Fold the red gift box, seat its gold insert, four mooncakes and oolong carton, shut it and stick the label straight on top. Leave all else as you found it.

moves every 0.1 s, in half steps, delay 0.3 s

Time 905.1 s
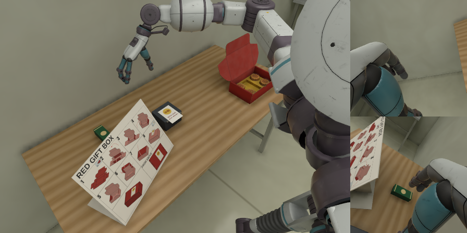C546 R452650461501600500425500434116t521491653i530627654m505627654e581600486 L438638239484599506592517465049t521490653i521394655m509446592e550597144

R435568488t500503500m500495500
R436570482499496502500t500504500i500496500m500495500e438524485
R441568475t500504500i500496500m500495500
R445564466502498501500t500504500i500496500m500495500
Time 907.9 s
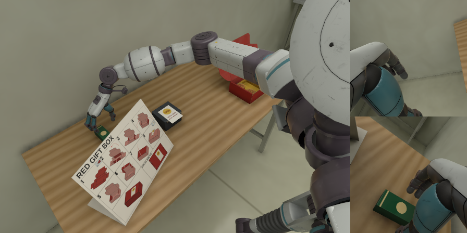C546 R405705434500600500431500428078t521509653i530607655m506607654e530625468 L438638239484599506592517465049t521490653i521394655m509446592e550597144

R499536498
R502534501
R500532500t500501500i500499500m500498500
R500526500i500500499m500499500
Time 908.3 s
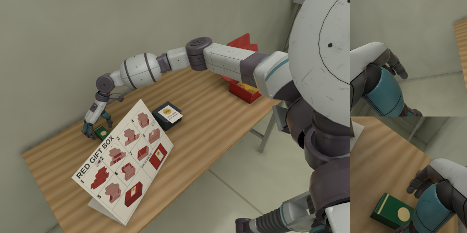C546 R401712430500600500430500429078t521509653i530607655m506607654e525629464 L437638239484599506592517465049t521490653i521394655m509446592e550597144

R500518500t500508500i500496500m500498500
R500508500t500500499i500499500m500499500e498496499
Rt500499500
R500500500
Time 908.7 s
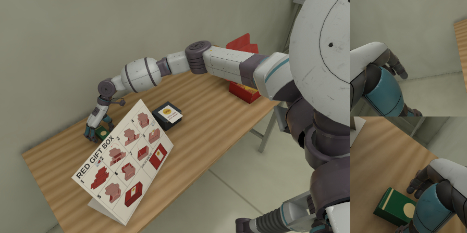C546 R401718430500600500430500429076t521510653i530606654m506606654e524632463 L438638239484599506592517465049t521490653i521394655m509446592e550597144

Rt500502500i500498500m500498500
Rt500504500m500499500
Rt501510500i500494500m500497500
Rt500501500i500499500m500499500
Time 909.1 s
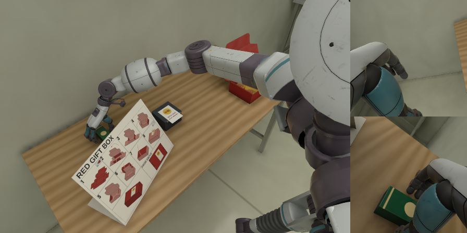C546 R401719430500600500430500429074t521510653i530605655m506605654e524632463 L438638239484599506592517465049t521490653i521394655m509446592e550597144

Rt500499500i500499500m500499500
Rt500499500i500499500m500498500
Rt500501500
Rt500503500i500497500m500496500
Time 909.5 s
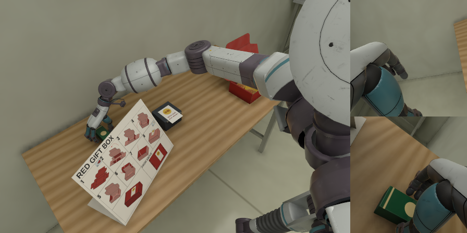C546 R401719430500600500430500429066t522516653i530601655m506603655e524632463 L438638239484599506592517465049t521490653i521394655m509446592e550597144

Rt500505500i500497500m500499500
Rt500501500i500499500m500499500
Rt500501500i500498500m500499500
Rt500507499i500495499m500496499
Rt500502500i500497500m500497500
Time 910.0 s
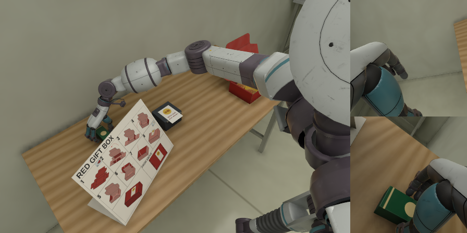C546 R401719430500600500430500429060t522518653i530598655m506600655e524632463 L438638239484599506592517465049t521490653i521394655m509446592e550597144

Rt500503500i500498500m500499500
Rt500508499i500494500m500497500
Rt501515498i500490499m500495499
Rt501517497i500489498m500493499
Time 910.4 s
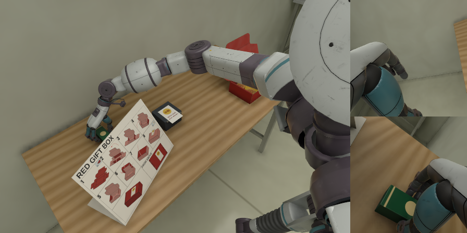C546 R401719430500600500430500429054t522521653i529595654m506597654e524632463 L438638239484599506592517465049t521490653i521394655m509446592e550597144

Rt501511498
Rt501511498m500495499
Rt501515497i500488498m500495499
Rt501516497i500488498
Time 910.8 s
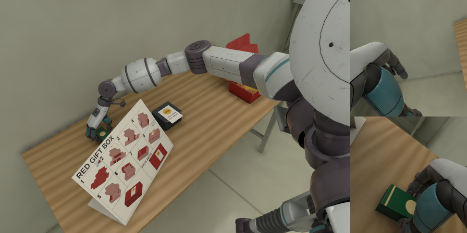C546 R401719430500600500430500429045t522527653i530592654m506593654e524632463 L438638239484599506592517465049t521490653i521394655m509446592e550597144

Rt501517497i500487498m500495499
Rt502517497
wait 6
R502498501
hold
hold
hold
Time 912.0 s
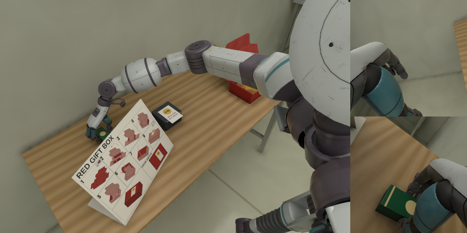C546 R401719430500600500430500429045t521526653i530591654m506592654e524632463 L438638239484599506592517465049t521490653i521394655m509446592e550597144

Lt500501500i500499500m500500501
Lt500506501i502493501m499499514
Lt500514500i505487501m498485539
Lt500519499i507480499m497450556
Lt500517498i506487499m498435545
Li504491498m499448519
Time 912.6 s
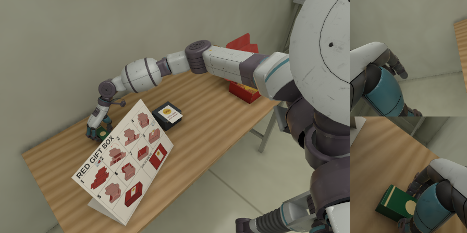C546 R401719430500600500430500429045t521526653i530591654m506592654e524632463 L438638239484599506592517465053t521492654i522392655m509446597e550597144

Lm500470502
Lm500486499
hold
R500492500 Lt500497501i500504501m500504500
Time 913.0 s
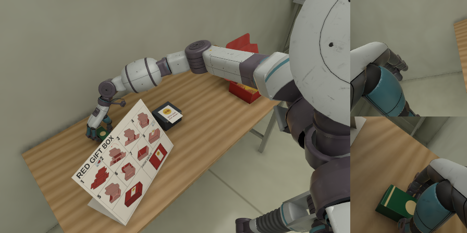C546 R401719430500600500430500429045t521526653i530591654m506592654e524632463 L438638239484599506592517465114t521513652i529372654m506384656e550597144

R500478500 Lt500496501i500505501m500504500
R498456499500498500500 Lt500493501i500507500m500507499
R500438500500496500500 Lt500491501i500505499m500507500
R500420500500492500500 Lt500490500i500506498m500510500
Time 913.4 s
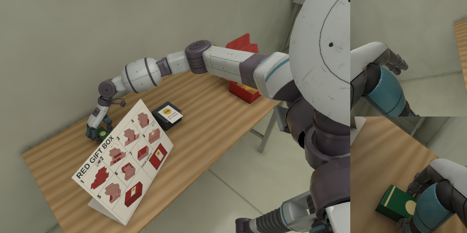C546 R401718430500600500430500429045t521526653i530591654m506592654e524631463 L438638239484599506592517465118t521512652i530375655m506373655e550597144

R500402500500488500500e501460513 Lt500490500i500507499m500510500
R498388499498486499500e497454512 Lt500490500i500508500m500511500
R500386500499486498500e498456508 Lt500489500i500509500m500511500
R504386499499486498500e498458508 Lt500489500i500510500m500511500
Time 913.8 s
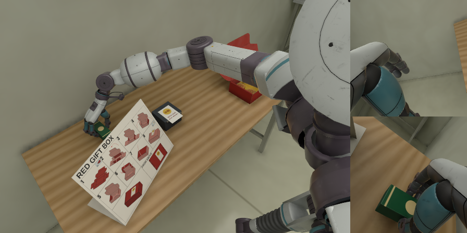C546 R401704430499600500433500426045t521526653i530591654m506592654e526625466 L438638239484599506592517465096t521500653i530384654m506383654e550597144

R508384500501486498500e500456508 Lt500490500i500511500m500511500
R516388502501486498500e504458509 Lt500491500i500511500m500510500
R518386503500486500500e506460510 Lt500491500i500511500m500510500
R525390499498486499500e509460511 Lt500491500i500510500m500511500
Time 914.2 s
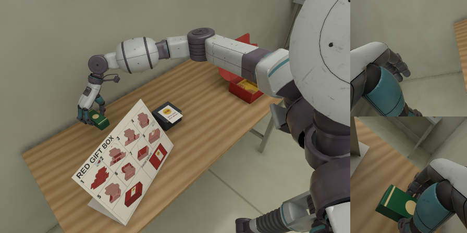C546 R402684430499600500439500420044t521526653i530591654m506592654e525618467 L438638239484599506592517465073t521489653i529394654m506396654e550597144

R535398495499486498500 Lt500491500i500511500m500511500
R548404491499486498500t503518497 Lt500490500i500511500m500511500
R565414483501486498500 Lt500490500i500511500m500511500
R577422476501486498500 Lt500496500i500505500m500505500
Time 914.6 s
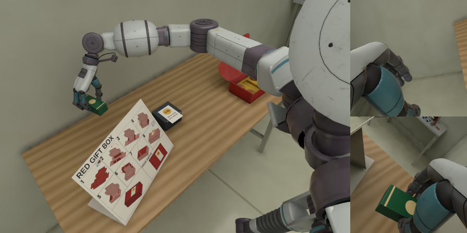C546 R406661431499600500448500415044t521526653i530591654m506592654e527610470 L438638239484599506592517465048t521478653i529409655m506409654e550597144

R584426474499484498500e551472525 Lt500496500i500505500m500505500
R568444480498488499500 Lt500495500i500505500m500505500
R536470489 Li500505500m500505500
Lt500494500i500506500m500506500
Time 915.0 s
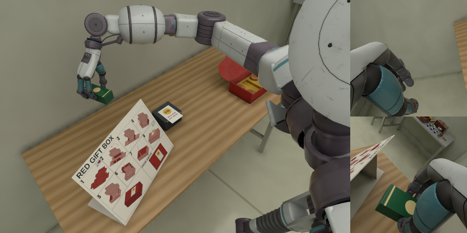C546 R418643427499600501456501410044t522527653i530591654m506592654e535604474 L437638239484599506592517465025t521467654i529421655m506422655e550597144

Lt500494500i500505500m500505500
R496500501499500498500 Lt500494500i500506500m500506500
Lt500494500i500506500m500506500
Lt500494500i500506500
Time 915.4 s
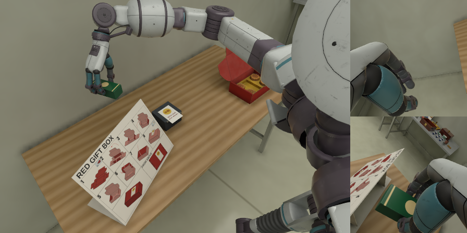C546 R428636425499600501461500408044t522527653i530591654m506592654e541601477 L438638239484599506592517465014t522462654i529427655m506428655e551597144

Lt500494500
hold
L499502502t500495498i500504498m500501499
Lt500494498m500502499
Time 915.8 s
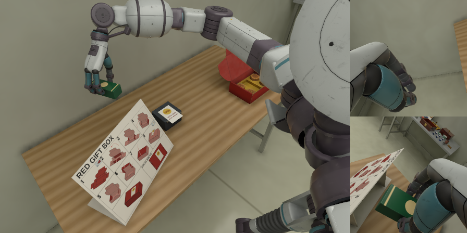C546 R427636425500600500461500408044t522527653i530591654m506592654e540601477 L438638239484599506592517465000t522453654i529435655m506435655e550597144

Lt500493498i500505498m500502499
Lt500496499i500502499m500501500
Li500503499
Lt500498499i500503499m500499500
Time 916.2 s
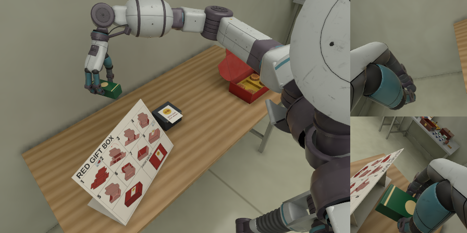C546 R427636425500600500461500408044t522527653i530591654m506592654e540601477 L438638239484599506592517465000t521450653i530436655m506437654e550597144

hold
Lt500497499
hold
Rt501517496 B499499499
B498496497
B496493495
B495491492
B493489490
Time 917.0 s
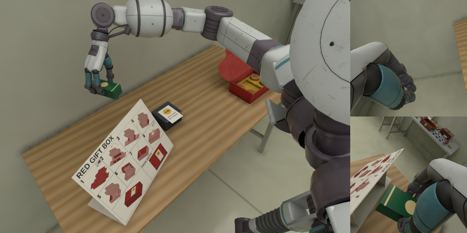C546 R427636425500600500461500408044t522527653i530591654m506592654e540601477 L438638239484599506592517465000t521450653i530435655m506437654e550597144

B491486488
B489483487
B488480485
B487478483
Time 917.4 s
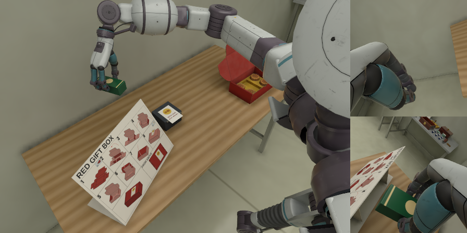C546 R433636433500600500459500409044t522527653i530591654m506592654e549601483 L439638247484599506591517463000t521450653i530435655m506437654e549597150

B486476481
B484474479
B483472477
B481470475
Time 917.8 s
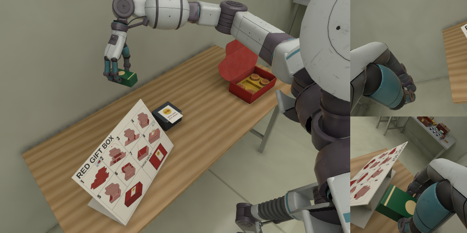C546 R444636448500600500455500411044t522527653i530591654m506592654e563601493 L442638262485599507590517459000t521450653i530435655m506437654e547597160

B480468474
B479467473
B478465472
Li500502499 B477464470
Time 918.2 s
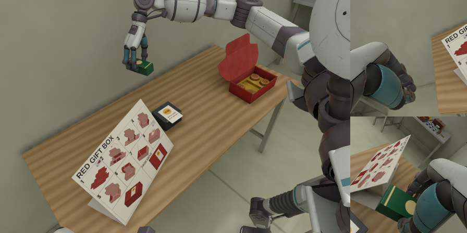C546 R462636468500600500449500414044t522527653i530591654m506592654e584601506 L447638283485599508587517453000t521450653i530435655m506437654e546597175

B477462469
L502498501 B476461469
B475460468
Li500503499 B474460467
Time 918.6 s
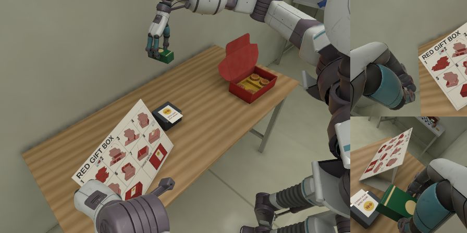C546 R483636489500600500443500418044t522527653i530591654m506592654e604601516 L455638305486599509583517447000t521450653i530435655m506437654e545597188

B474459466
B474459466
B474458466
B474458466
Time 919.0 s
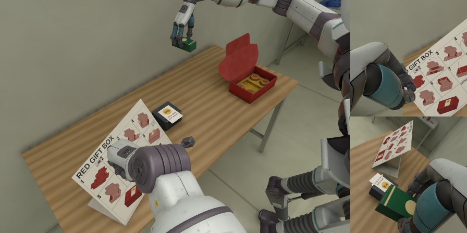C546 R516636517500600500435500424044t522527653i530591654m506592654e643601532 L469638337487599511577517439000t521450653i530435655m506437654e547597214

B474458467
B474459467
B474459467
B474460467
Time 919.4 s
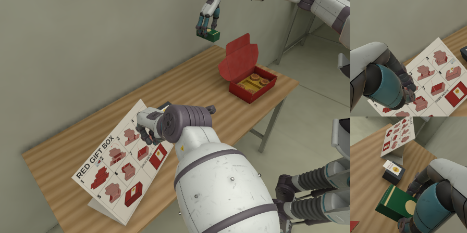C546 R544636536500600500428500430044t522527653i530591654m506592654e669601540 L482638361488599512572517432000t521450653i530435655m506437654e549597229

B475461467
B475462468
B476462469
B477463471
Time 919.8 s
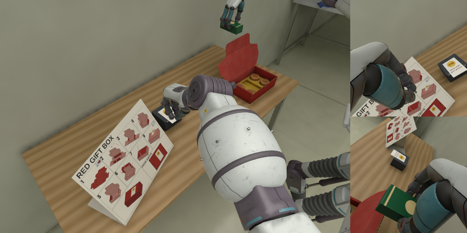C546 R579636555500600500422500437044t522527653i530591654m506592654e703601548 L500638387489599513565517426000t521450653i530435655m506437654e554597249

B479465472
B480467473
B480468474
B481470476
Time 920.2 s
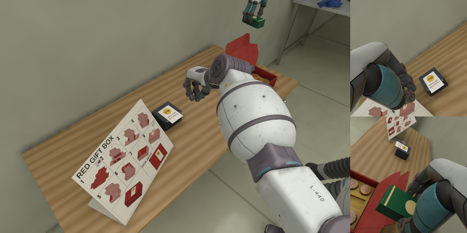C546 R612636570500600500417500445044t522527653i530591654m506592654e735601551 L519638409490599514558517420000t521450653i530435655m506437654e560597268

B483472477
B484474479
B485476481
B487479483
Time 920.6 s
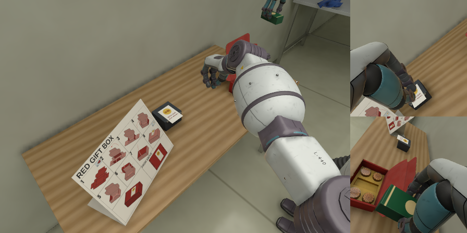C546 R644636581500600500413500452044t522527653i530591654m506592654e768601552 L538638429491599514551517416000t521450653i530435655m506437654e568597286

B489481484
B490483486
B491486489
B493489491
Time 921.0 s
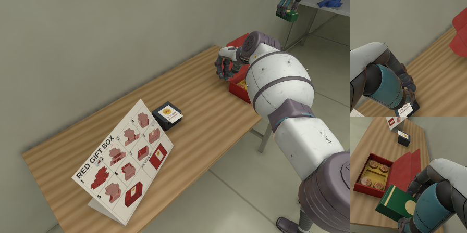C546 R666636587500600500410500456044t522527653i530591654m506592654e786601551 L551638440492599515547517413000t521450653i530435655m506437654e573597295

B495491493
B496494495
B498496497
hold
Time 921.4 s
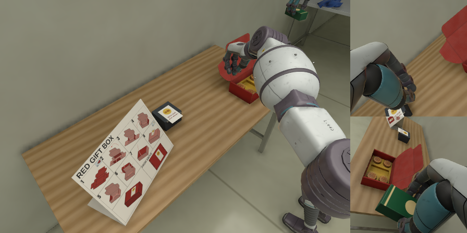C546 R677636590500600500409500459044t522527653i530591654m506592654e795601551 L559638446492599515544517412000t521450653i530435655m506437654e576597300

hold
hold
hold
hold
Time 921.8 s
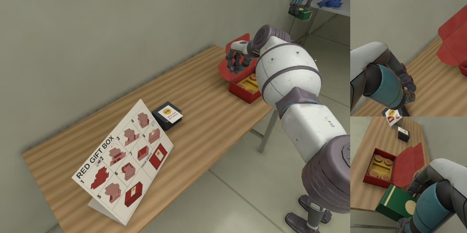C546 R681636590500600500408500460044t522527653i530591654m506592654e799601550 L561638448492599515543517411000t521450653i530435655m506437654e577597302

hold
R477522473500496500500 L510520517503498490500
R453546445500492500500 L517542534507496483500
R437562430500490500500 L520556541508494479500
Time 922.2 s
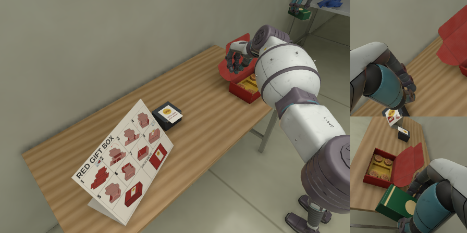C546 R681636590500600500408500460044t522527653i530591654m506592654e798601550 L561638448493599515543517411000t521450653i530435655m506437654e577597302

R436560432500490500500e475518508 L518556540508494477500
R439558431500492500500e471516508 L520554539508494477500
R443558430499492502500t500517496i499487497m501495499e469520508 L522552539510494478500
R443556430499490502500e467524507 L524550540510494480500
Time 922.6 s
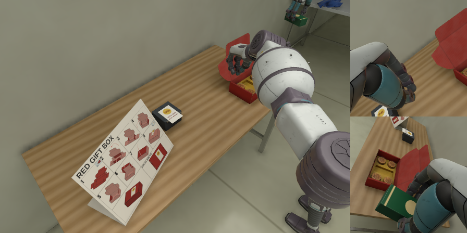C546 R671645580500600500411500455044t522527653i530591654m506592654e794605552 L565646455503598519548515413000t521450653i530435655m506436654e574599307

R443558430499490502500e460524508 L524554540510494480500
R440560431500490500500e456526508 L522554541508494477500
R440558433500490500500e454526508 L520554541508494477500
R440558431500490500500e452528507 L520556539508494477500
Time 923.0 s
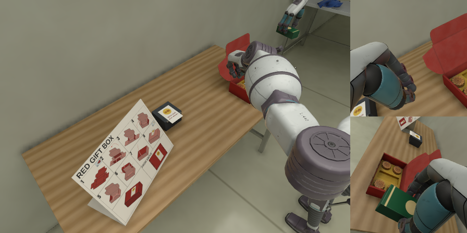C546 R661655568500600500413500450044t521526653i529591654m507592654e789608553 L569655462516596525553513416000t521450653i530435655m506436654e571601311

R441556429499492502500e451528505 L522552539510494480500
R442556432499492502500e447530504 L522552539510494480500
R442558432499490502500e443530503 L522554539510494480500
R442560432499490502500t503518497 L522556539510494478500
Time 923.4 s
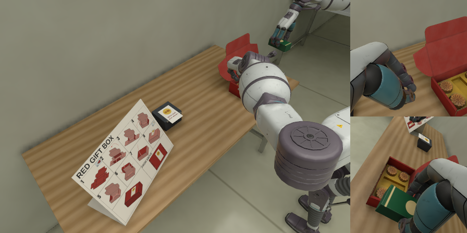C546 R647669552501600500417501444044t521526653i529590654m507592654e776615555 L575668472531590532559508419000t521450653i530435655m506436654e567606320

R440556431501490502500 L522554539510494478500
R440556431502492501500 L522554539508494477500
R446554435500492500500e437528495 L519552536508494479500
R466534459 L514534525
